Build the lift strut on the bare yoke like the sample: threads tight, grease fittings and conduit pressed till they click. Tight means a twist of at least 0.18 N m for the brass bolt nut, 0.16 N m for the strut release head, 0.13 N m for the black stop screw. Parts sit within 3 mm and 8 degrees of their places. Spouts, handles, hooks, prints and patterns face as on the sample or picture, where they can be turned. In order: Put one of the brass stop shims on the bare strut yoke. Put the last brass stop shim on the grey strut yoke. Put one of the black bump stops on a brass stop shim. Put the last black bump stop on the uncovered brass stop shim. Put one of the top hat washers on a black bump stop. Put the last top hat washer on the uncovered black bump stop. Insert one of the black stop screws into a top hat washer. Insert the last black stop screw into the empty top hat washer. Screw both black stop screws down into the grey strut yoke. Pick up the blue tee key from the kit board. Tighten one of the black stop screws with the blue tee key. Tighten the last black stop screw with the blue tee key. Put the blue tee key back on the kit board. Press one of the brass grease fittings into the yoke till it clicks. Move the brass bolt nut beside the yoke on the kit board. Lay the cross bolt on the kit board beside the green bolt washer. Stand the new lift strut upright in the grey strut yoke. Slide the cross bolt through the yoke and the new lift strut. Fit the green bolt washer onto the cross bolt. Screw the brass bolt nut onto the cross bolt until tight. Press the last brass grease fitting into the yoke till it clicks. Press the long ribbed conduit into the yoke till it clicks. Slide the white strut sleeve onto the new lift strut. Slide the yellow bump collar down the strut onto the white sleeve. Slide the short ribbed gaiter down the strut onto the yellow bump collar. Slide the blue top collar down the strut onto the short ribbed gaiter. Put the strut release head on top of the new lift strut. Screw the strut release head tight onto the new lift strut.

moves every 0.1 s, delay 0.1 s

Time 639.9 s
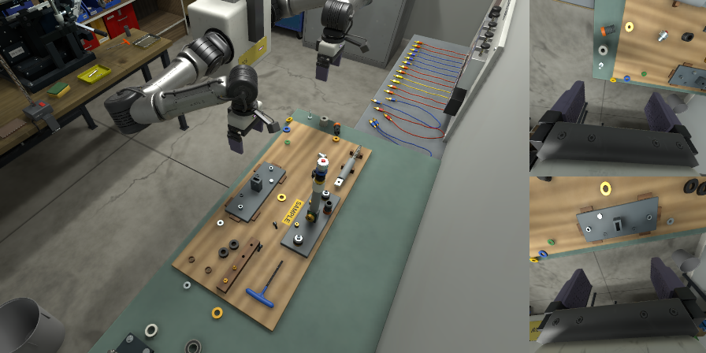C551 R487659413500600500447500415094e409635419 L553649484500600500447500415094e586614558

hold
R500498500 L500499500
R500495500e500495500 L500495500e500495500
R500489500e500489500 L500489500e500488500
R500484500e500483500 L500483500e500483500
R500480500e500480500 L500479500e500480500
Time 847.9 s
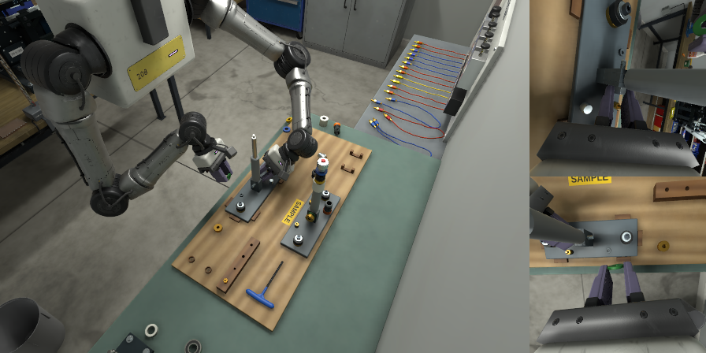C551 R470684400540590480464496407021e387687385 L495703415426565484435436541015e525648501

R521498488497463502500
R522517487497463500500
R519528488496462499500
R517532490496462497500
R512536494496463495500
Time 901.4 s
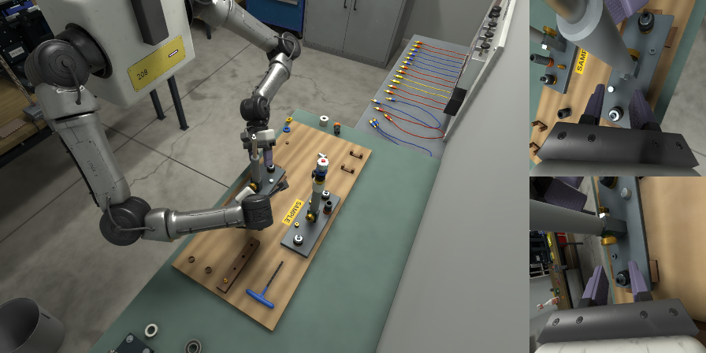C551 R487698387485570569568558456034e412668352 L499693421511578439412537531040e519652527

R487498446485498488500 L533477535513470521500
R487498446485497489500 L534479537514469520500e510474519
R487498445485497489500 L535480537514467518500e509474517
R487498445485497489500 L536479537514466515500
R486499446485497490500 L535480537515466513500
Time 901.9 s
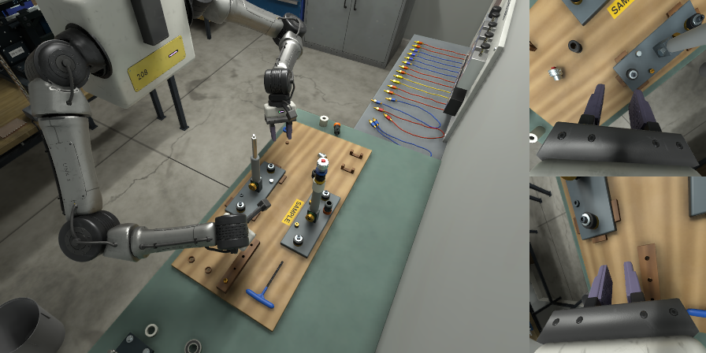C551 R480696357500588547580528447022e398660338 L516680440506593464402498479040e524639537

R487502447485497491500 L535484537515465511500
R489506454486498492500 L534491536515466509500
R493511471490499495500 L529506530514469506500
R497512488495499497500 L520518522511475504500
R499507497 L509518512508484502500
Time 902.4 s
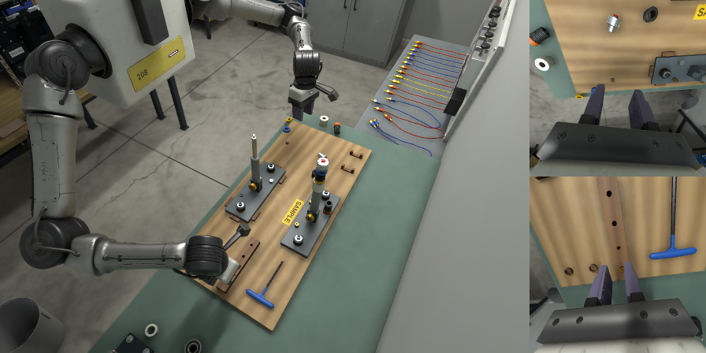C551 R474698332513596524585502447022e387653331 L533674459501600493434495425040e525631544

R500502499499500500500 L503512504504491500500
L500506500
R500500501 L500502500
hold
hold
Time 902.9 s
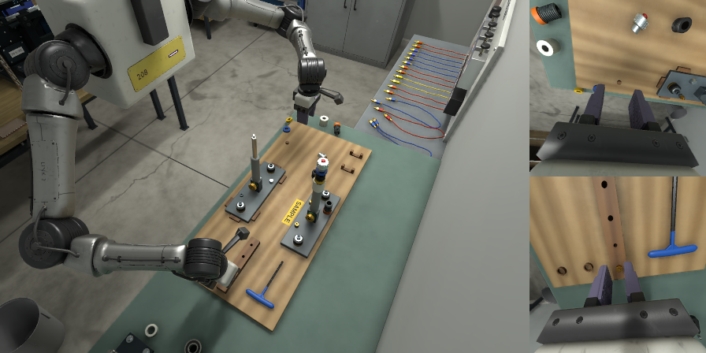C551 R473700331513597522585500448022e386653331 L535680462500600500447500415040e525633543

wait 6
L501500500
hold
hold
R501505500500501500500
R502510501500502500500
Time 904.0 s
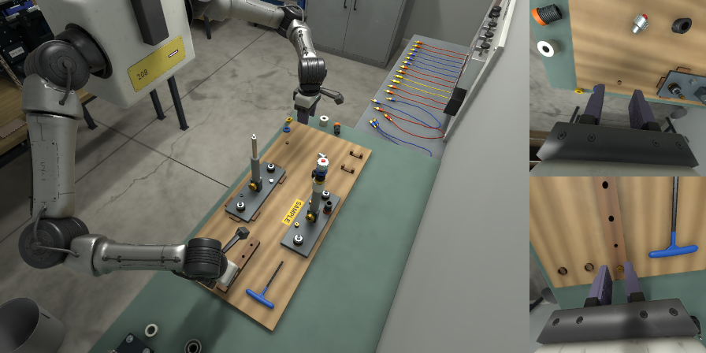C551 R473700331514597522585500447022e386653331 L536680462500600500447500415040e525633543

R502514501500503500500
R501515500
R500512500500501500500
R500507500
R500504500
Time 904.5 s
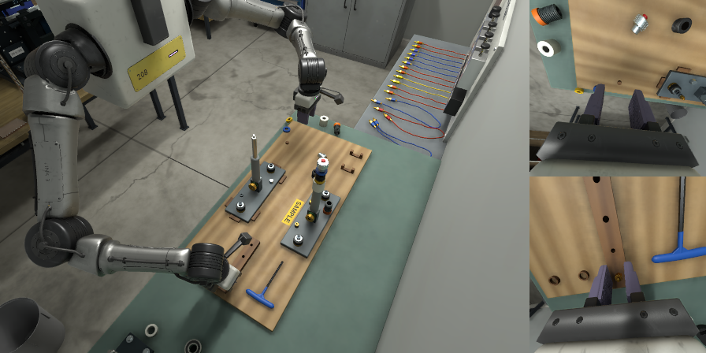C551 R474707331514597522583500445022e387656333 L536680462500600500447500415040e525633543

R500502500
R500501500
R500500500500500500478
R500500500
hold
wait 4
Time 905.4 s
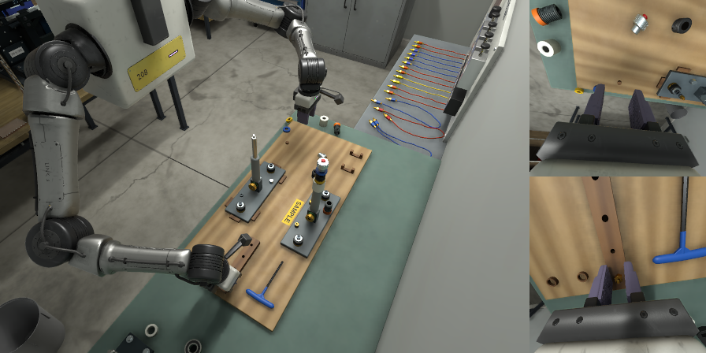C551 R474708331514597521583500444022e387656333 L536680462500600500447500415040e525633543

hold
hold
hold
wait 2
R500495500
R500490501500501500500
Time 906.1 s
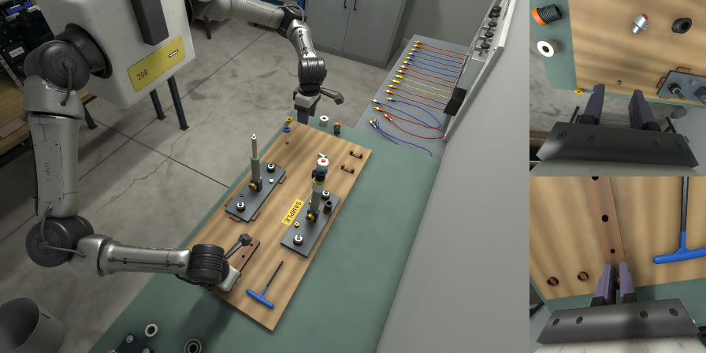C551 R474708331514597522583500444010e387656333 L536680462500600500447500415040e525633543

R501481508500504500500
R502475518499506501500
R504479533499510501500
R506487546500513501500 L500500501501500500500
R507493554500515500500
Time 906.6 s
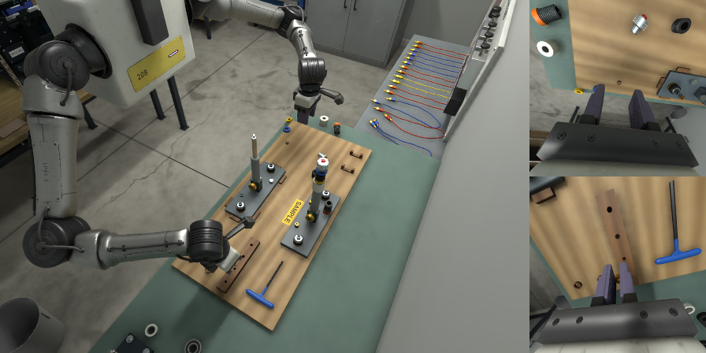C551 R475698342516597518576500435010e386656333 L536680462500600500447500415040e525633543

R507495555500515500500
R506496554500515500500e512522523
R507496553500515500500e514523526
R507496554500515500500e517522528
R507496554500514500500e518522530
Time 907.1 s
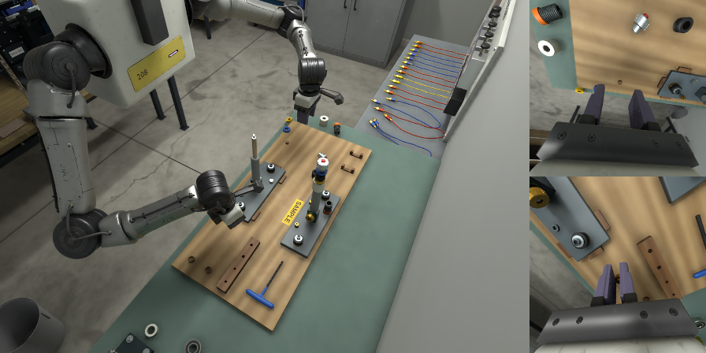C551 R479695371521597513554499416010e391666344 L536680462500600500447500415040e525633543

R506498553500514500500
R506502552501515500500
R506512547501514499500
R505522539500513499500
R503523522500509499500
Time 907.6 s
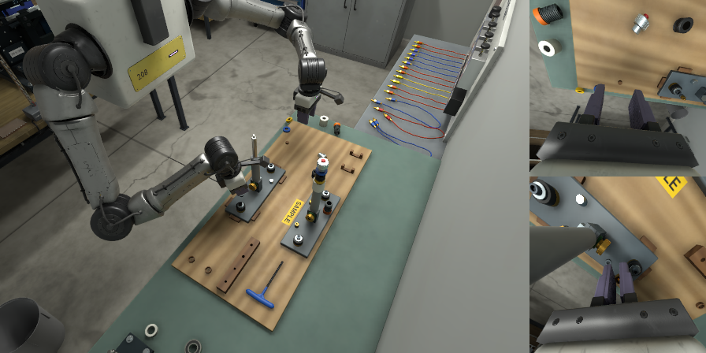C551 R482698398524597507530500405010e400678362 L536680462500600501447500415040e525633543

R501517507500505499500
R500509499
R500503499500501500500
hold
L500500500
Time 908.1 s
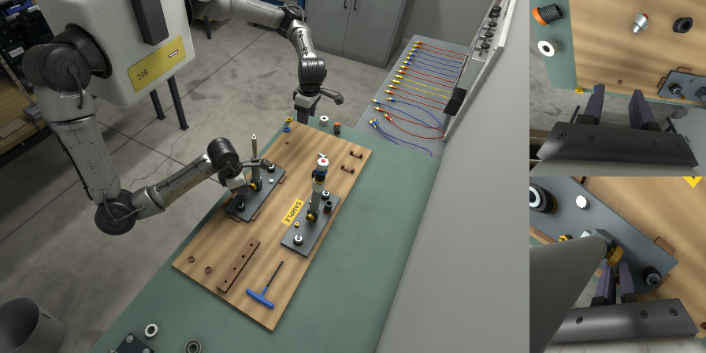C551 R483704402525597505523499403010e399681368 L536680462500600500447500415040e525633543

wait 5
R501501500
R501504500
R501505500
R500506499
R500506499
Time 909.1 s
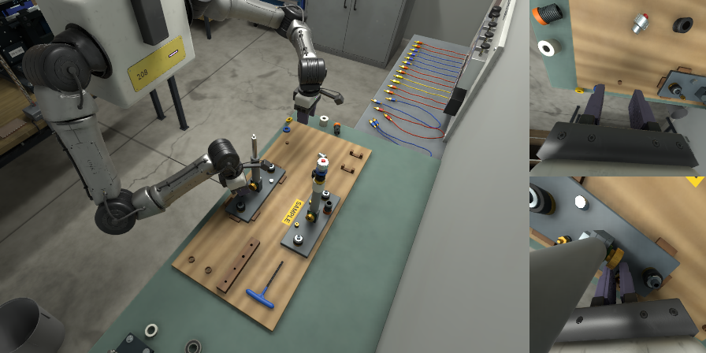C551 R483705402525597505523499403010e399681368 L536680462500600500447500415040e525633543

R500505500
hold
R500503500
hold
hold
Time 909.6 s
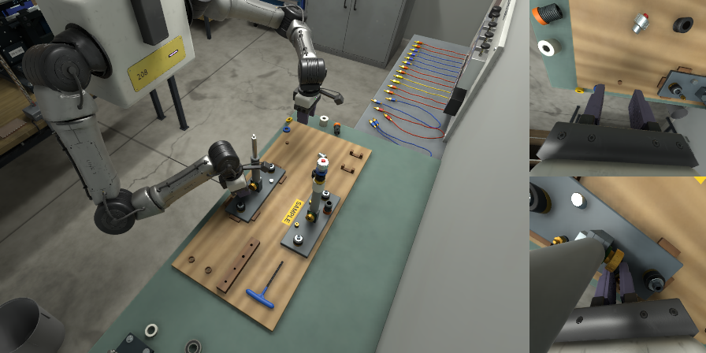C551 R483707402525597505523500403010e398681369 L536680462500600500447500415040e525633543

R500502499
R500505499
R500508499
R500510499
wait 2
R500509499
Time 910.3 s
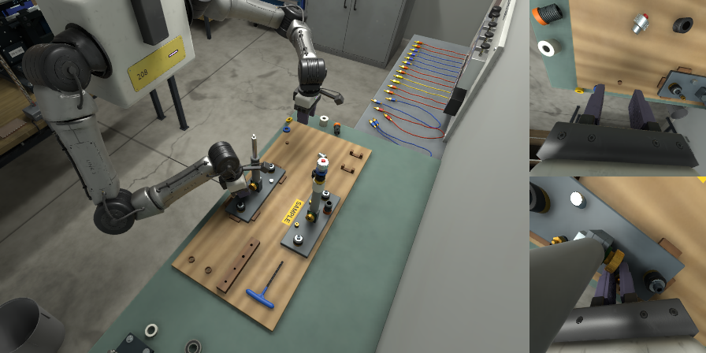C551 R483708402525597506523500403010e398681369 L536680462500600500447500415040e525633543

hold
R500508499
R500504499
R500501499
R500500499
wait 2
R500500499500500500510
R500500499500500500508
hold
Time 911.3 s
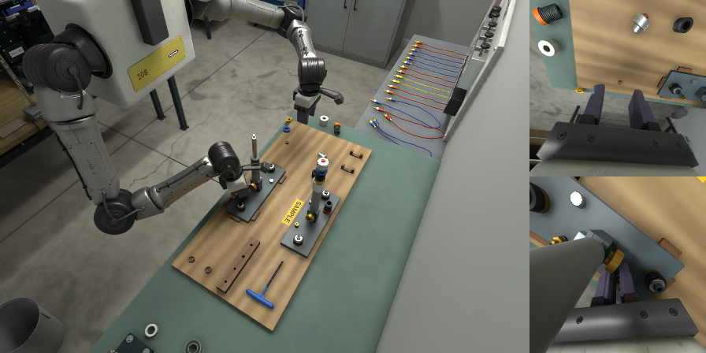C551 R483708402526596506523500403010e397681369 L536680462500600500447500415040e525633543

hold
R500497501 L501498501501502500500
R500493501500500501500 L503494502503505500500
R499485495501503502522 L511495507507510500500
R497474487501507503500 L523503513512517500500
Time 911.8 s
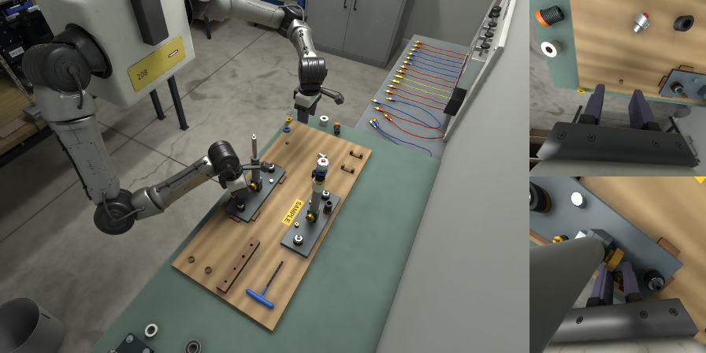C551 R483706402525597506523500403018e398681368 L536679462500600502444502417040e525632542

R492470475501511504500 L530513518517524501500
R488473463502515505500 L534519521520528503500
R485478456502517506500e492490478 L535522522521529505494
R484480454502518507500e493480463 L535522523522528508500
R484480453502518507500e492471452 L536522523522528510500
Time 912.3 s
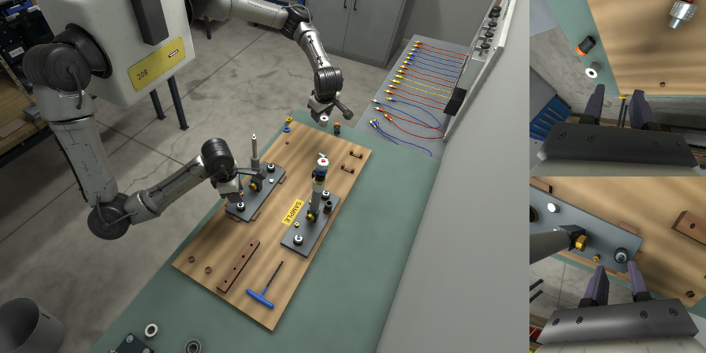C551 R478692387518598504500504400037e397678362 L552686472503595532414519453040e529630535

R485480452501517507500e491465450 L536523521522527511500
R484480453500517507500e489461452 L532524519521524512500
R484480454500517506500e487458455 L526524516519521512500
R484482454500517506500e484456458 L518521511515516510500
R484486455500517506500e483455463 L508516505509509506500
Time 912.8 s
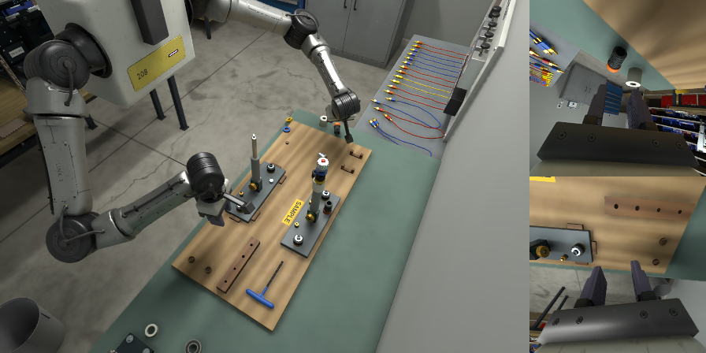C551 R469681361507600501467504406040e392659336 L570698483507576564400507503034e532631521

R487494463500514505500e485465474 L503509502505505503500
R493504479500509503500e491485490
R498508493500504501500
hold
hold
